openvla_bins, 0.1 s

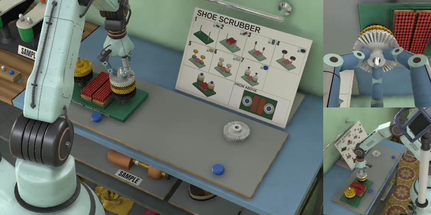R -132 -120 1776, 4 73 68, -48 -59 65, 23, tips 0 -20 146, 17 9 146, -16 9 146. Base. Camera 1274, -4 -74 -68

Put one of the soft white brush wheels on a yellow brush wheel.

128 127 127 128 128 128 16 128 124 130 133 132 131 123 131 131 128 128 128
